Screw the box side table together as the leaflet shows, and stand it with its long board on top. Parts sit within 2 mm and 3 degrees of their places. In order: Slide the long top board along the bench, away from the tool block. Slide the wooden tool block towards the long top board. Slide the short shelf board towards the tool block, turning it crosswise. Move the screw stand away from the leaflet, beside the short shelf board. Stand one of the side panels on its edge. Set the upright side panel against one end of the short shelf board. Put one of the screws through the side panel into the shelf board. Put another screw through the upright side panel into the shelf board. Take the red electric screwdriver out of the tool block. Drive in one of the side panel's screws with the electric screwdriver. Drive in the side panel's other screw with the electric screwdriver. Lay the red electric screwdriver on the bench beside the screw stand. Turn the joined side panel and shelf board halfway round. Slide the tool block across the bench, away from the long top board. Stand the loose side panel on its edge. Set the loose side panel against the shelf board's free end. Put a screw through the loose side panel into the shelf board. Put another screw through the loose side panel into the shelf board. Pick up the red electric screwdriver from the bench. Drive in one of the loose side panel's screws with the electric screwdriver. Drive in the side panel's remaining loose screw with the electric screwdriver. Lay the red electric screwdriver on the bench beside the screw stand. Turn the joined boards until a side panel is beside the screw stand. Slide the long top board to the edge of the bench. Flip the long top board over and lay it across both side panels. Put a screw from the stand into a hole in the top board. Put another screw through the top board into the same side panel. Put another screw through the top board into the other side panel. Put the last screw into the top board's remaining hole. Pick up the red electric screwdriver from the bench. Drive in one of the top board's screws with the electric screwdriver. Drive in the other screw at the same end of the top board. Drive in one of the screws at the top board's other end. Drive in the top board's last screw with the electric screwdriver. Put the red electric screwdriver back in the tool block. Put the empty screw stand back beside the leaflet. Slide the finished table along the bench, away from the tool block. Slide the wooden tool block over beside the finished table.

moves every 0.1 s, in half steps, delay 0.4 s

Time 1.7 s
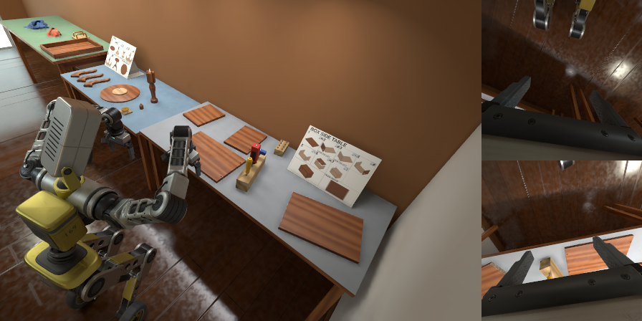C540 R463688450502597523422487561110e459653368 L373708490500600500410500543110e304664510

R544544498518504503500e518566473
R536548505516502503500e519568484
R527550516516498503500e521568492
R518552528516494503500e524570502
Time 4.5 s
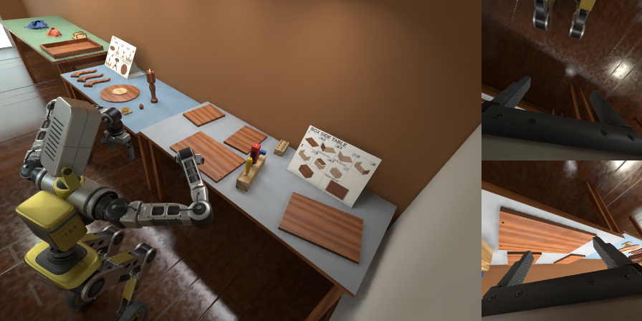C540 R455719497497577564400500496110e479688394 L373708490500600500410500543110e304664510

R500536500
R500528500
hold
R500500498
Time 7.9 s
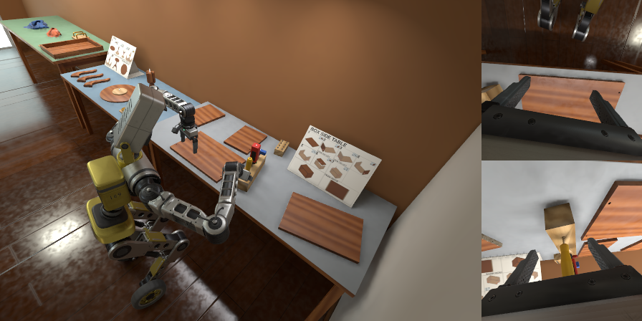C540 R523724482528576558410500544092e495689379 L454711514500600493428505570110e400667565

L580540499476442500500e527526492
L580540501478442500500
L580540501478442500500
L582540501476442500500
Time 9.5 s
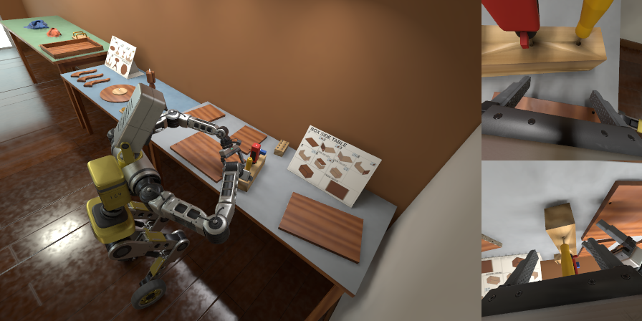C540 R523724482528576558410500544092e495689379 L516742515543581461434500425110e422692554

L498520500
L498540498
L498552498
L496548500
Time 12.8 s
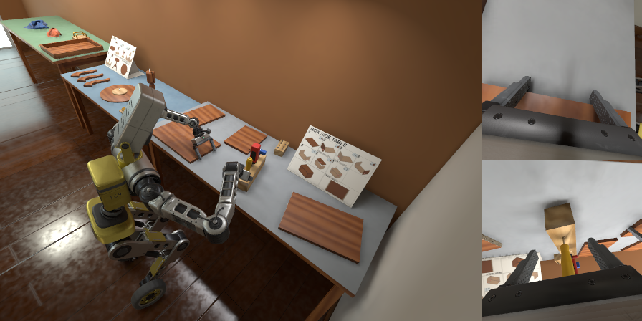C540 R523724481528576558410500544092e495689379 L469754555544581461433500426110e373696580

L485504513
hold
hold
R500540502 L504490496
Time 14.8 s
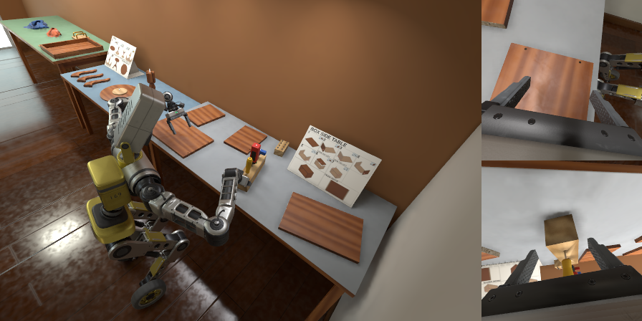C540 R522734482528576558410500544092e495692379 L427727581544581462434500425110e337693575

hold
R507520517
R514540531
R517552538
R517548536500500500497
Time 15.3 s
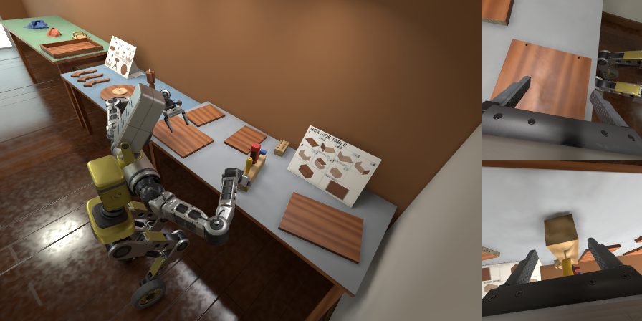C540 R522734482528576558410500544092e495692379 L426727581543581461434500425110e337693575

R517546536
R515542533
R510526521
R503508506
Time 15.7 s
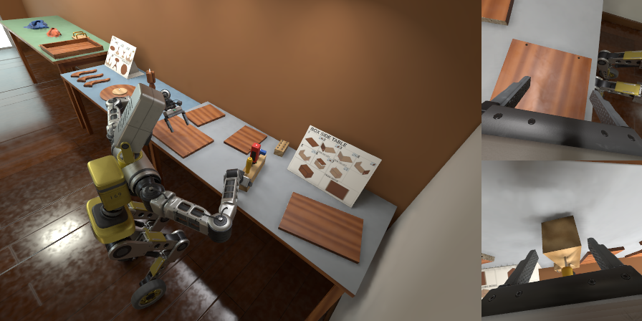C540 R525743488528577558410500544092e499695386 L426727581543581461434500425110e337693575

hold
R500500498500500500491
hold
R500500500
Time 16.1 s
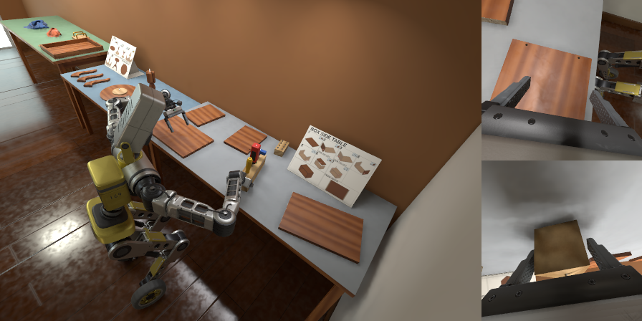C540 R528750494528577558410500544089e501697392 L426727581543581461434500425110e337693575

R500500500500500500460
R500500500500500500460
R500500500500500500490
R500500500500500500490
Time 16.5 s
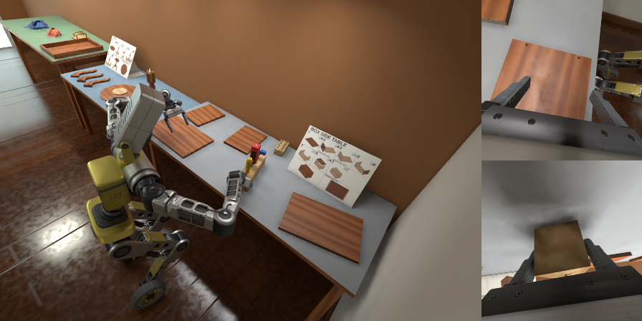C540 R528750494528577558410500544080e501697391 L426727581543581461434500425110e337693575

R500500500500500500490
hold
hold
R488500505500502500500
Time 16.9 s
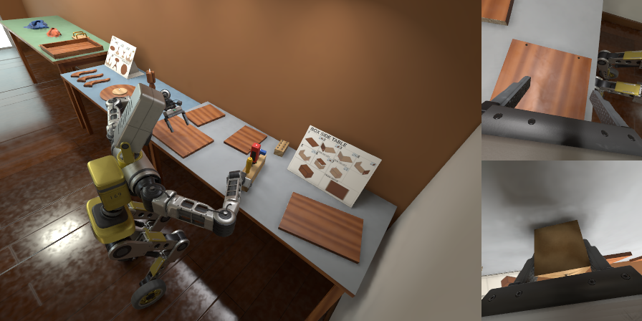C540 R528750494528577558410500544070e501697391 L426727581543581461434500425110e337693575

R471500508
R455500514500502500500e505494510
R442500519500500500500
R432500525500500500500
R426500526500500500500
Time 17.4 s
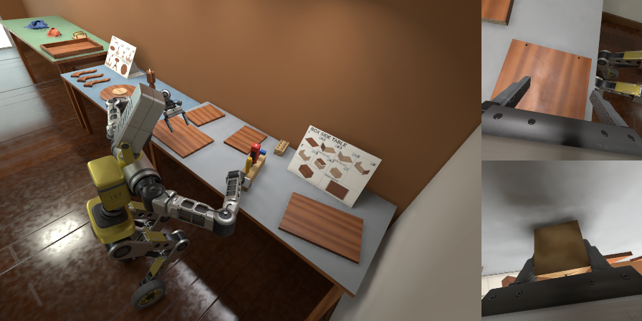C540 R526750494530576557411500546070e501697392 L426727581543581461434500425110e337693575

R425500528500500500500
R425500530500498500500
R427500532500498500500
R427500532500500500500
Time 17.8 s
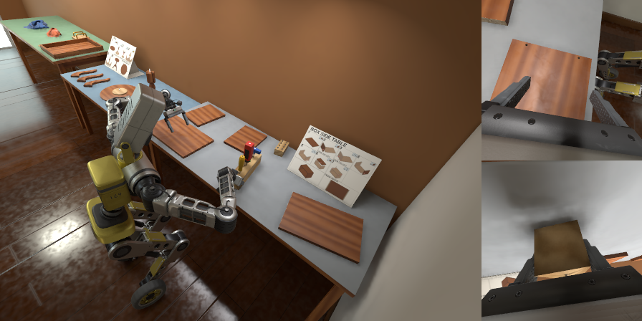C540 R514750498533576555414500551070e503697397 L426727581543581461434500425110e337693575

R429500534500500500500
R429500536500500500500
R429500536500500500500
R431500538500500500500
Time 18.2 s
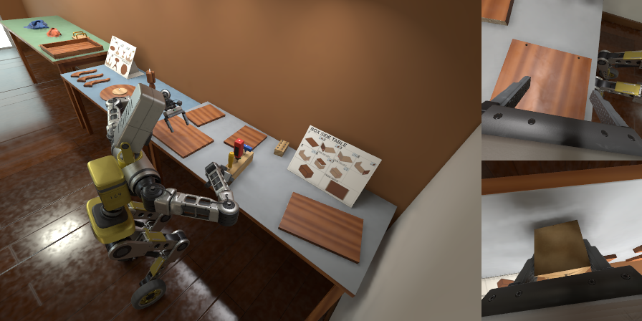C540 R500750504535576554416500555070e505698407 L426727581543581461434500425110e337693575

R432500541500498500500
R432500541500498500500e488502577
R432500541500500502500e481500581
R434500543500500502500
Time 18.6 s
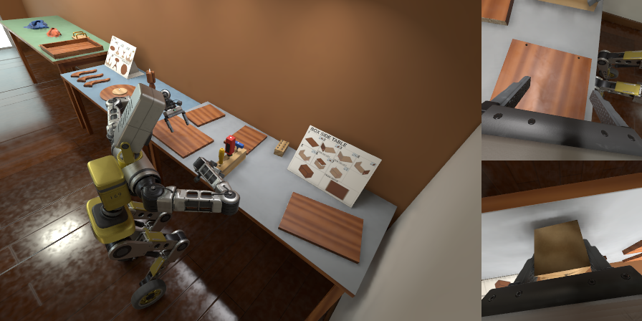C540 R487750511538576552419500559070e505700422 L426727581543581461434500425110e337693575

R436500545500500502500
R436500547500500502500
R438500547500500502500
R440500547500500502500
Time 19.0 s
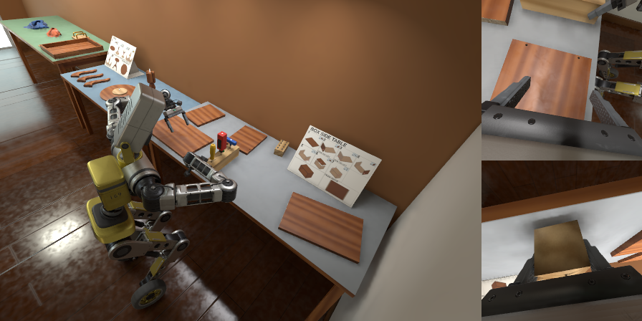C540 R474750519541576550422500562070e501701439 L426727581543581461434500425110e337693575

R444500544
R451500540500498502500
R461500533500498502500
R472500524
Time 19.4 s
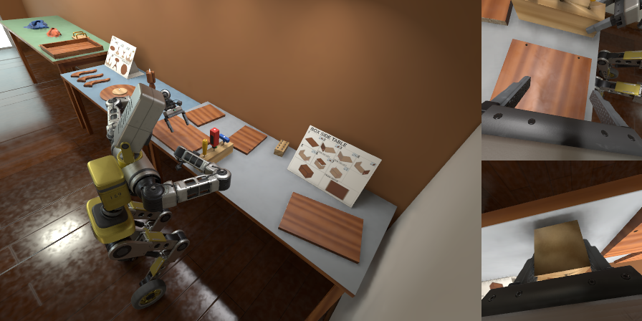C540 R463750529543576548425500566070e494702455 L426727581543581461434500425110e337693575

R483500515
R489500507500496502522
hold
hold
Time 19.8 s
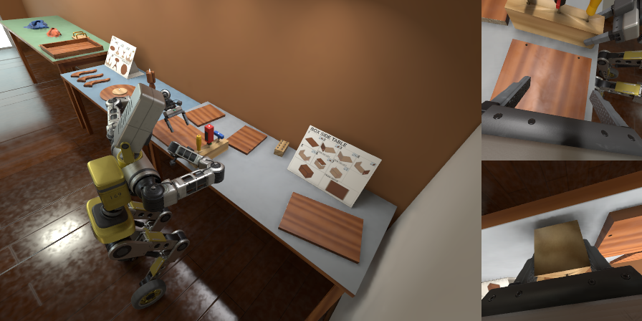C540 R456750535544576547426501568070e487702464 L426727581543581461434500425110e337693575

hold
R500500500500498500500
hold
hold
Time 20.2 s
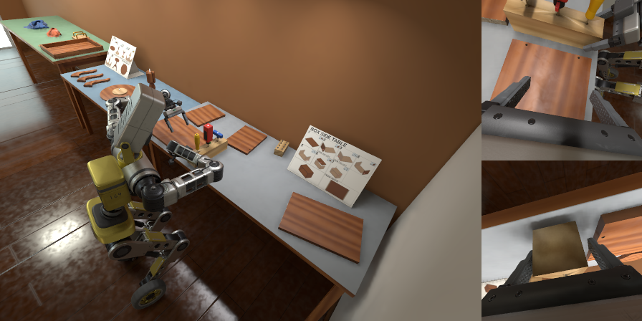C540 R454750536543577548426500567092e487702465 L426727581543581461434500425110e337693575

R495490492 L503490466
R487476483 L506480432
R478456472 L505476418
R471446466 L505476418
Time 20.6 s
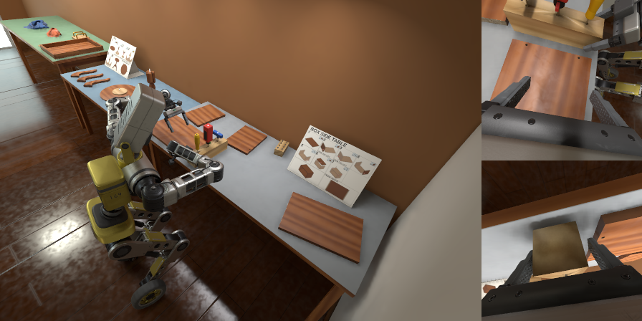C540 R454750536543577548425500566092e487702465 L426727581543581461434500425110e337693575

R471444462e498456502 L505476418e494498498
R484448455500500500504e505450492 L505476418e498492498
R517458443498500500500e525446464 L505476418e502488500
R550472432496500500505e546450431 L506478424
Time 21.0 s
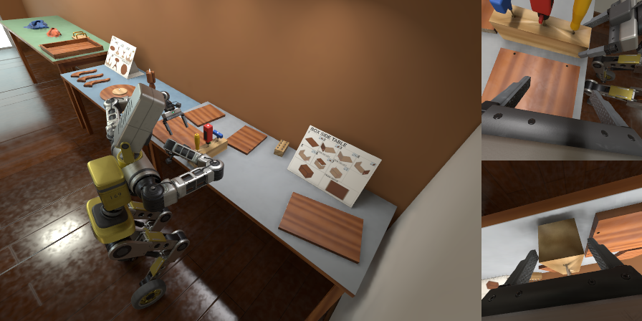C540 R450741531542576548425500566092e487698465 L427723565543582462434500425110e334693573

R572480430496500500500 L504488452
R582486434496500502506
R590494453496502502500 L500500498
R596502474498502502503 L500500500
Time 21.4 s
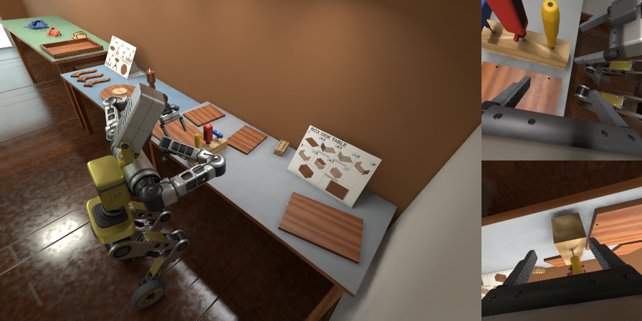C540 R453732519543577548425501566101e492687457 L428718548543582462434500425110e335691574

R598510498
R601514518502500500500
R597518536504500498500
R589516539506500497500
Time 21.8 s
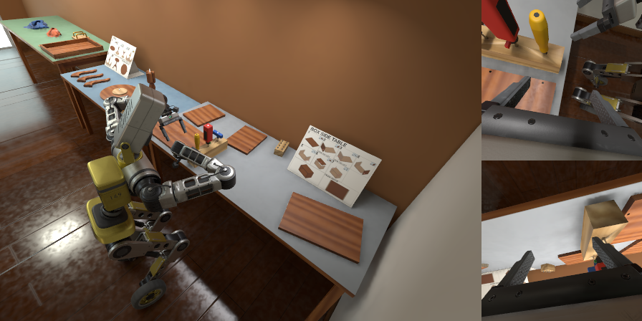C540 R471731509542578546425501566110e502687435 L428717546543581461434500425110e335691574

R554510526
R519502510
hold
hold
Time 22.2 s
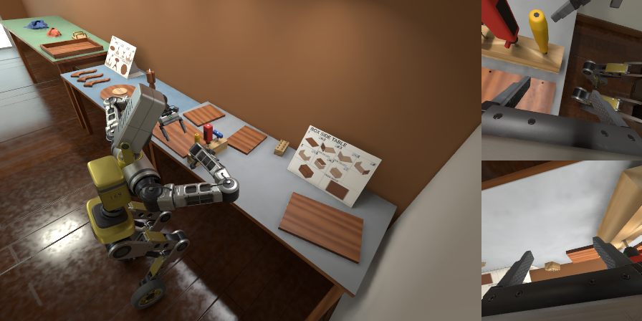C540 R492734514542577548425500566110e504691425 L428717546543581461434500425110e335691574

hold
hold
R498500502
R496500502
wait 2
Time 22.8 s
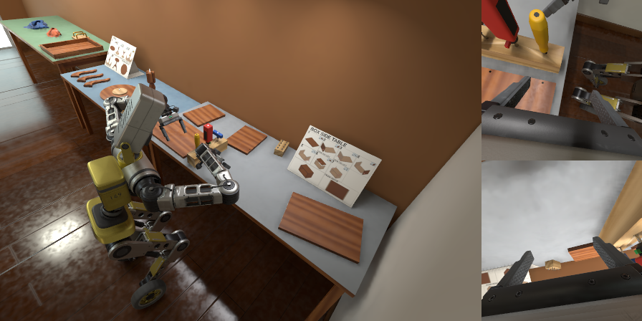C540 R494734516542576548425500566110e504691425 L428717546543581461434500425110e335691574

hold
R500496500 L500496500
R500486500e500484502 L500486500e498484500
R500470500e500468502 L500470500e498468500
R500458500e500454502 L500458500e498454500
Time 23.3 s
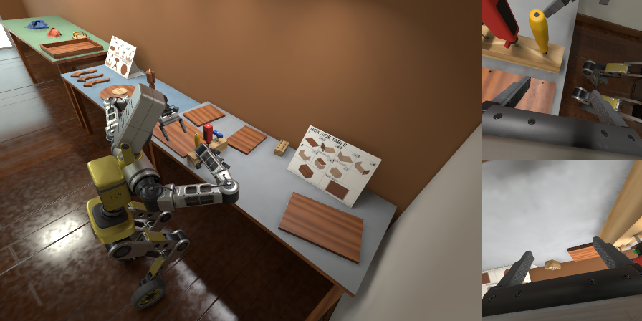C540 R494734516543576548425500566110e504691425 L428717546543581461434500425110e335691574

R500450500e500450500 L500450500e500452500
R500440500e500446500 L500440500e502450500
R500444500e500450500 L500444500e502452500
R500456500e500456500 L500454500e500456500
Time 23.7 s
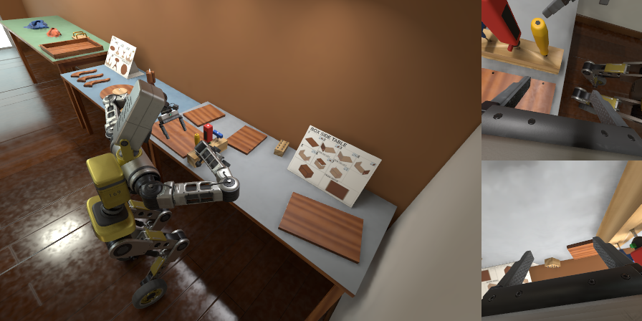C540 R494728516543576548425500566110e504685425 L428711546543581461434500425110e335685574

R500462500e500460500 L500460500e500458500
R500458500e500458500 L500460500e500458500
R500456500e500456500 L500458500e500458500
R500462500e500458500 L500462500e498458500
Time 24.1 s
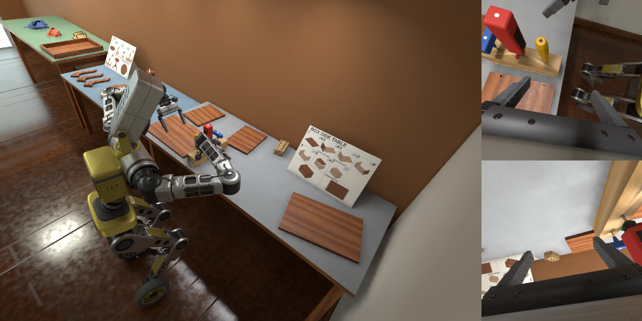C540 R494718516543576549425500566110e504677425 L428701546543581461434500425110e335677574

R500472500e500464500 L500472500e496460498
R500486500e500480500 L500486500e496476500
hold
hold
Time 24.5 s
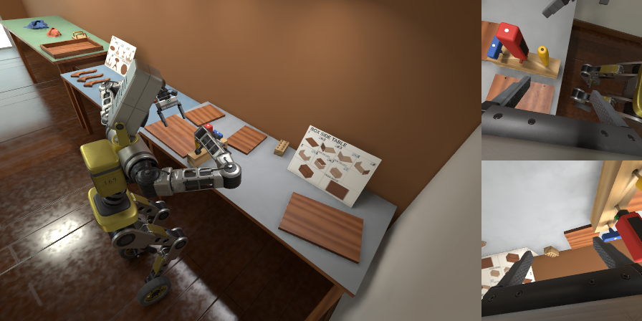C540 R494708516543576548425500566110e504665425 L428691546543581461434500425110e335665574

hold
hold
hold
B499500497
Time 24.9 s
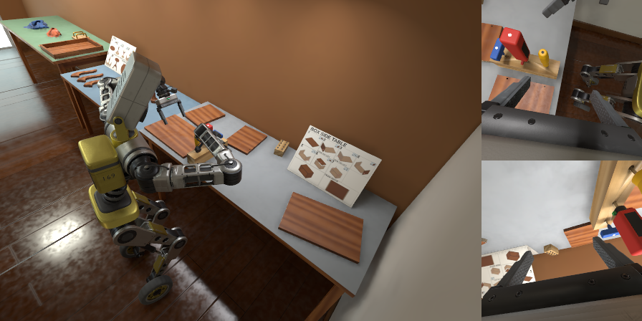C540 R494706516542576548425500566110e504663425 L428689546543581461434500425110e335662574

B499500489
B500500479
L502500500 B501500469
R502500498 B500500460
L502500498 B500500452
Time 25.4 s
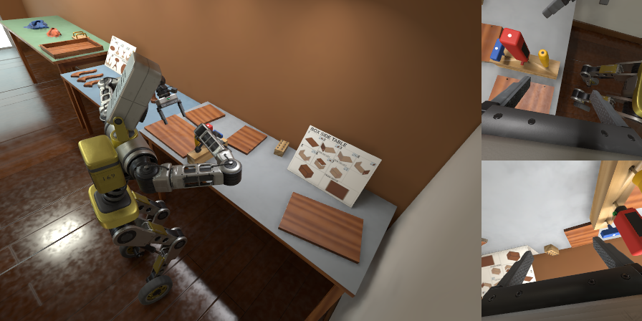C540 R495706514543576548426500567110e504663424 L429689545543581461433500426110e336662574

B500500444
B500500437
B500500432
R500500498 B500500427
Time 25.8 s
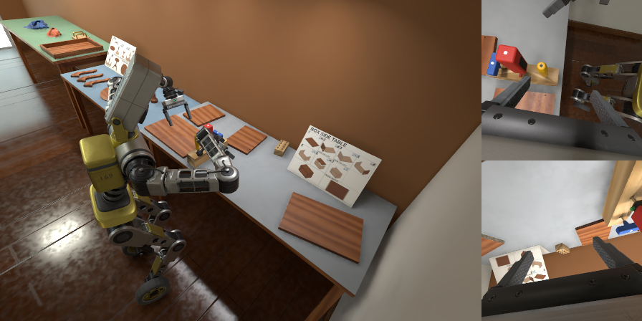C540 R501706502548576543434500575110e500663410 L440689540538581456425500434110e351662579

B500500423
B500500420
B500500418
B500500418
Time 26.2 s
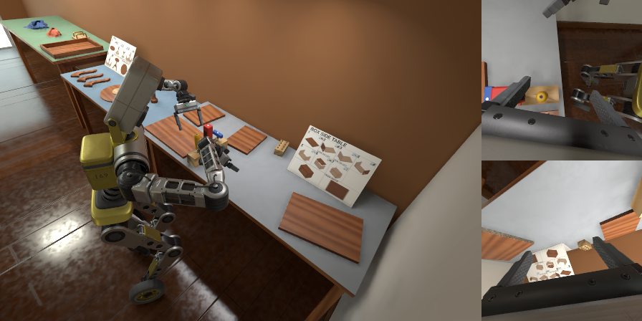C540 R508706478556576532450500587110e489663389 L456689528529581449413500451110e377662584

B500500419
B500500421
B500500423
B500500428
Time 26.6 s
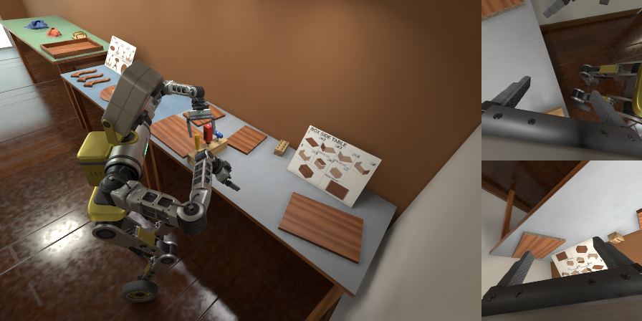C540 R511706452561576520470500595110e475663371 L470689512517581445405500470110e401662584

B500500433
B500500439
B500500446
R500500502 B500500455
